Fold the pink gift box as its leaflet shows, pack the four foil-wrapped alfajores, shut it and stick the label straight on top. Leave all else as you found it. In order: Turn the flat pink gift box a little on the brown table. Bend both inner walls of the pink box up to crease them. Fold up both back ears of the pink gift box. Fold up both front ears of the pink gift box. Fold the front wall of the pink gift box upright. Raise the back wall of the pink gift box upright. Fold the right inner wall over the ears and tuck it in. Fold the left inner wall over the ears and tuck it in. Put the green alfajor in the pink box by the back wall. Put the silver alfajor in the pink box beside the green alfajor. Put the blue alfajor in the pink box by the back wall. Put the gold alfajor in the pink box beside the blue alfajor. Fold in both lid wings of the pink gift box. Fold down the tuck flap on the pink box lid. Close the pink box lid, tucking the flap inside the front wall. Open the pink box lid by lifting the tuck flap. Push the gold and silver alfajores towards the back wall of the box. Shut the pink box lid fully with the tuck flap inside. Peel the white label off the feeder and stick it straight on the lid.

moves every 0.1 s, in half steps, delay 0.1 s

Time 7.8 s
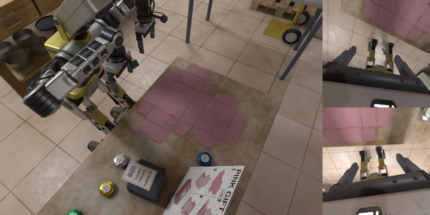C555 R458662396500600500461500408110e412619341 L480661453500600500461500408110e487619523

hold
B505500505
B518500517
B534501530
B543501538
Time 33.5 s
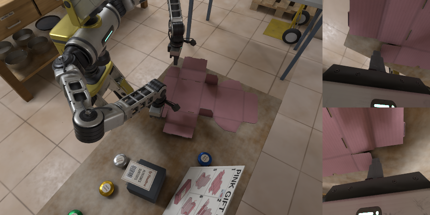C555 R494705378501600504475504403000e445630325 L516705466499600496475496403000e504624534

R503528505517500496500 L499528496483500504500
R507508523515500496500 L495508477485500504500
R506490527515500496500 L494490473483500504500
R505480523517500496500 L495480479483500504500
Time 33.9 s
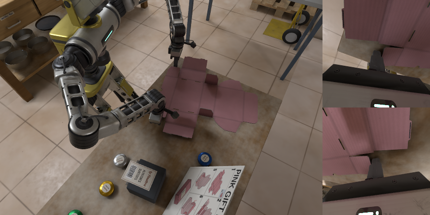C555 R494711378505598517476518404000e441634323 L516711465495598483475482405000e502629539

R507468523517500496500 L493468477483500504500e490492513
R507462533517500496500 L493460467485500504500e498484500
R510462544513498496500 L488462456488500502500
R511470550508498497500 L487470450492500503500
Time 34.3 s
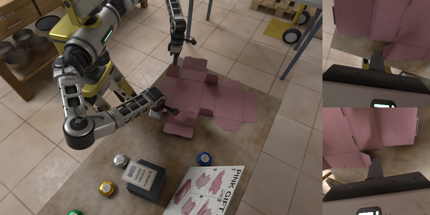C555 R495704383507596528476529407000e438634322 L515703460493596472476471407000e500628541

R511476548506500499500 L487478452493500503500
R511482548508500499500 L489482452492500501500
R511492548510500497500 L487492452490500503500
R511502548510500497500e528500516 L487500452490500503500
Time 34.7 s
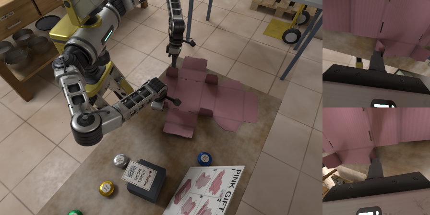C555 R498699394509594533477534409000e444633324 L512699450492594467476466409000e503626536

R511512548510500497500 L489512452490500503500
R512522546512500498500 L490522454488500502500
R511532538508500497500 L491532462
R508536529 L492536471496500501500e514512472
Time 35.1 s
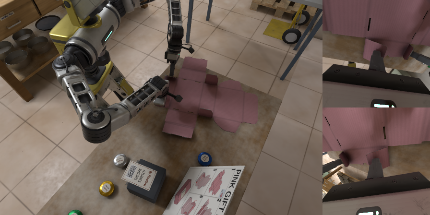C555 R500703404510591541478542412000e449634327 L510703440489591460477459412000e507629530

R504532517 L494532483
R501522508 L499522492
R500512502 L500512498
hold
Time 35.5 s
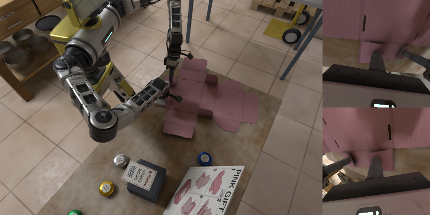C555 R501708407511591541478542412000e453638329 L509708436489591459477458412000e509631526

R500502500
hold
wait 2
R501488496 L502470512
R499478492500502500500 L507438521502496500500
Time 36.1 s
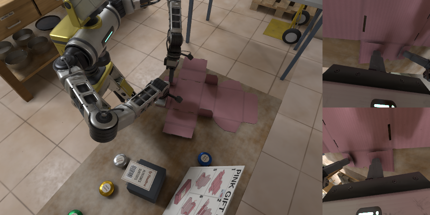C555 R501709407511591541478542412000e453639329 L509709436489591459477458412000e509632526

R497472490500510500500 L515424522503480507500
R497472492499522504500 L522430513506460513500
R499472492497542506500 L541446496510446518500e497462490
R497472492495558505540 L558464478511442520500
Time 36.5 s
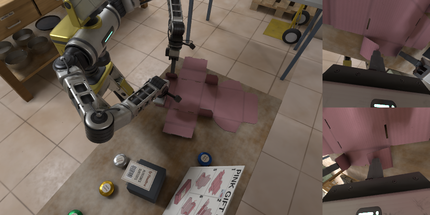C555 R501703405513591540470542414000e451636328 L512694441491591460493459409000e506626531

R497472490495564505540 L566482465511440520500
R497472490497566508540 L566492459511438520540
R497474490497566508540e505470507 L567496457511438520540
R497474490497566508535 L567496457511438520540
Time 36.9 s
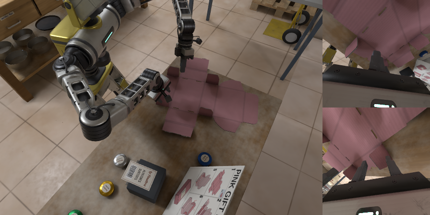C555 R500697403524593528434537435055e450631328 L525689434494593464539469413003e509621521

R497474490497566508500 L567500457511438520540
R493474489497566508500 L563510456511438520540
R492478487495566507500 L549530456509438520533e511510423
R488482484495566507500 L530550458510440518500
